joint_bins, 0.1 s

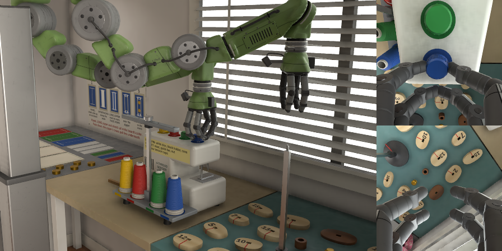R joints 45 33 64 19 111 158 17, 464 -586 392, 0 0 -100, 66 75 0, 30, tips 19 -23 147, 18 23 146, -18 23 146, -18 -23 146. L joints -56 40 24 42 129 135 5, 409 -283 256, 1 0 -100, 100 0 1, 23, tips 17 16 145, 18 -23 145, -18 -5 142, -18 3 141. Torso joints 836. Base. Camera -578 -1281 606, 66 72 -22, 73 -68 1

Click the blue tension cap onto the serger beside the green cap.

128 128 128 128 128 128 128 60 128 128 128 128 128 128 128 128 128 128 128 128 128 128 126 128 129 126 129 16 128 128 128 128 127 130 128 128 128 128 128 128 128 128 128 128
